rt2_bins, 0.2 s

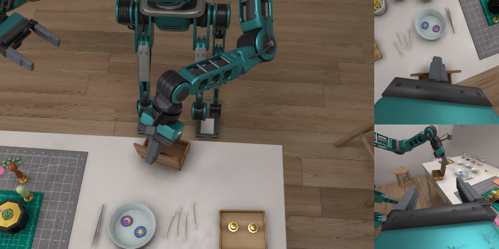R 379 -297 968, 43 87 -23, 90 -40 18, 94. L 613 2 866, 47 -26 -84, -50 -87 -1, 0. Camera 1056 134 1854, -48 -4 -88, -7 100 -1

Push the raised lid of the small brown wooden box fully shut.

0 128 128 128 128 128 128 0 111 134 129 127 126 128 254
